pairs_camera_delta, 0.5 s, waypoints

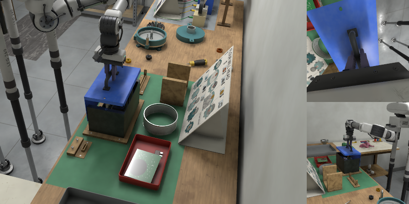R -170 -102 1276, -6 77 64, -97 -20 14, 14. Base. Camera 967, 7 -77 -64

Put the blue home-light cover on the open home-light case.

position x=-1 y=+15 z=+13 rotation rx=-0.3 ry=-0.3 rz=+0.2 grip=-14 | base forward=+0 left=+0 turn_left=+0.0
